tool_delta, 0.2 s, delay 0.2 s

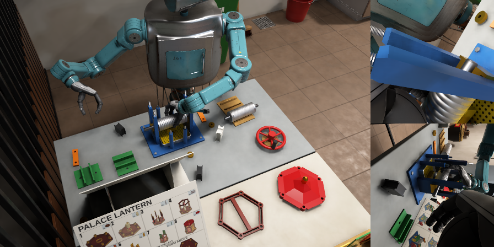R -429 1076 980, 10 65 -75, 99 1 14, 42, tips 15 19 124, 21 75 125, 4 75 126. L -66 1142 987, -34 93 -16, 43 1 -90, 50, tips 14 -13 124, 21 -78 125, 4 -79 126. Base. Camera 1246, 0 76 65, 100 0 0

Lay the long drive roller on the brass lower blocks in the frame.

R441581466505503506499t500500500m500500500 L498500490500500499509t500505499i500493500m500494500 B500500500
